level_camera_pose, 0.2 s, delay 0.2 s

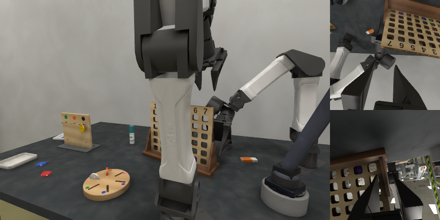R 183 257 567, -51 48 -72, 82 0 -58, 36. L 137 16 543, 37 79 49, -80 -1 60, 48. Camera 317, 0 17 99, 100 0 0
R546564392449548428582500442036 L534504386537579549420499560048

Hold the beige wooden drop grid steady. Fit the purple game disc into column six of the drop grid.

R549564394451549428582497443036 L535503382537578551419499559048
